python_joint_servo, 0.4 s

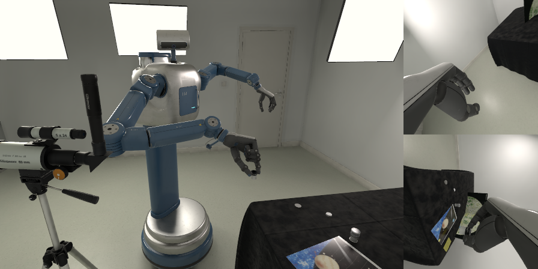R joints 51 58 -65 122 19 -55 -3, 764 -260 310, 67 -39 -63, 51 86 1, 10, tips 22 45 176, 22 88 178, 9 64 89, -14 60 80, -31 59 72. L joints 66 116 -74 129 63 -55 57, 461 659 387, 1 0 -100, -87 -49 0, 40, tips 21 -36 177, 30 -97 178, 6 -97 178, -17 -98 173, -39 -101 155. Torso joints 496. Camera 1095 -1065 765, -58 75 -32, 80 60 -1
right.servo_j([0.889, 1.008, -1.126, 2.130, 0.333, -0.952, -0.046])
right.gripper.move(0.010)
right.move_thumb(0.022, 0.045, 0.176)
right.move_index(0.022, 0.088, 0.178)
right.move_middle(0.009, 0.064, 0.089)
right.move_ring(-0.014, 0.060, 0.080)
right.move_little(-0.031, 0.059, 0.072)
left.servo_j([1.152, 2.019, -1.291, 2.258, 1.102, -0.953, 1.000])
left.gripper.move(0.040)
left.move_thumb(0.021, -0.036, 0.177)
left.move_index(0.030, -0.097, 0.178)
left.move_middle(0.006, -0.097, 0.178)
left.move_ring(-0.017, -0.098, 0.173)
left.move_little(-0.039, -0.101, 0.155)
torso.move(0.496)

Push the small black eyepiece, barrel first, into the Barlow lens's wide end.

right.servo_j([0.942, 1.162, -1.046, 2.239, 0.460, -1.048, -0.027])
right.gripper.move(0.000)
right.move_thumb(0.022, 0.054, 0.174)
right.move_index(0.023, 0.080, 0.175)
right.move_middle(0.009, 0.065, 0.089)
right.move_ring(-0.015, 0.061, 0.080)
right.move_little(-0.030, 0.059, 0.073)
left.servo_j([1.152, 2.018, -1.292, 2.258, 1.101, -0.953, 1.000])
left.move_thumb(0.022, -0.035, 0.177)
left.move_little(-0.039, -0.100, 0.155)
